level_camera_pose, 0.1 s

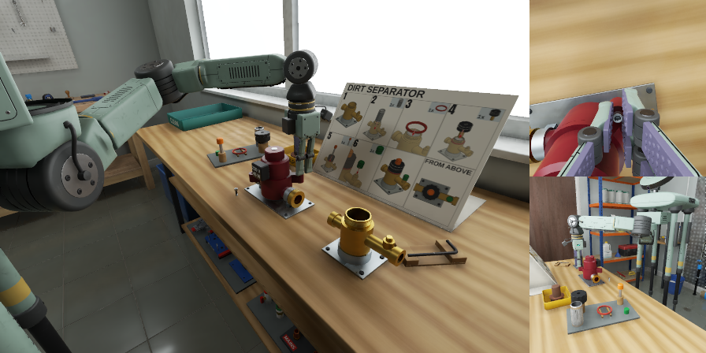R 78 295 631, 0 100 0, 41 0 -91, 8. Base. Camera 390, -3 45 89, 100 7 0
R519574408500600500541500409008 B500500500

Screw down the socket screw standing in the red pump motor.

R519574407500600500491500400007
